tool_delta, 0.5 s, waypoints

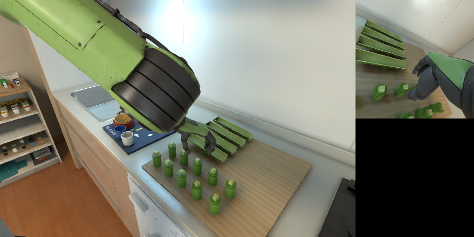R 56 410 525, 9 100 0, 98 -9 19, 49, tips 15 15 124, 21 78 125, 4 79 125, -12 80 122. Base. Camera 532, -1 48 88, 100 3 0

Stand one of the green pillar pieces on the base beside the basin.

R444538527494500525501t500499500i500500500m500500500 B500500500
